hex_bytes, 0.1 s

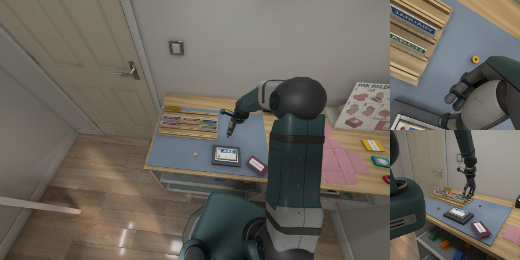R 192 749 454, -24 85 -48, 32 53 78, 15, tips 15 31 125, 22 62 125, 4 62 125. Base. Head 26 57. Camera 875, 0 84 54, 100 0 0

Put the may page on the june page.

9188447D475A80476DD72800800800800800800800800800800800800800800
